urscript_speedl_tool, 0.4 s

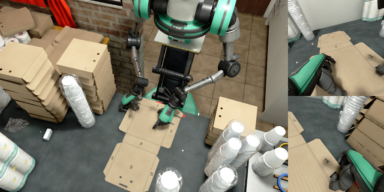R -101 1193 687, 16 96 -24, -98 14 -10, 24, tips 16 20 106, 17 73 107, 6 44 74, -10 40 66, -22 39 60. L 53 1178 614, -43 90 12, 29 1 96, 66, tips 16 11 122, 16 -97 126, 6 -43 74, -10 -40 66, -21 -39 60. Base. Camera 1192, -1 83 55, 100 2 0

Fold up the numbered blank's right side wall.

speedl(in_tool([0.006, -0.015, 0.004, 0.00, 0.00, 0.00]), a=5) # right
rq_move(189) # right
set_thumb([0.000, 0.000, 0.000]) # right
set_index([-0.002, 0.005, 0.000]) # right
set_middle([0.000, 0.000, 0.000]) # right
set_ring([0.000, 0.000, 0.000]) # right
set_little([0.000, 0.000, 0.000]) # right
speedl(in_tool([0.000, 0.000, 0.000, 0.00, 0.00, 0.00]), a=5) # left
rq_move(89) # left
set_thumb([0.000, 0.000, 0.000]) # left
set_index([0.000, 0.000, 0.000]) # left
set_middle([0.000, 0.000, 0.000]) # left
set_ring([0.000, 0.000, 0.000]) # left
set_little([0.000, 0.000, 0.000]) # left
set_base([0.000, 0.000, 0.000])
